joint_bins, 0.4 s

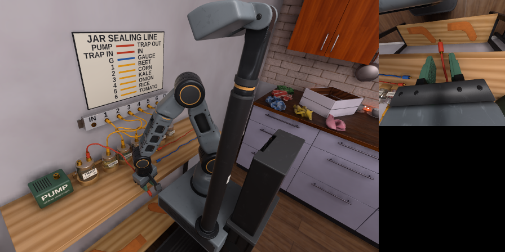R joints -45 18 140 -14 28 54, 268 180 49, 2 -14 -99, -6 99 -14, 30. Torso joints 541. Base. Camera -214 551 757, 51 -68 -53, -76 -65 10

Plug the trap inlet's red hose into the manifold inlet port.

124 141 123 117 130 155 82 128 128 128 128
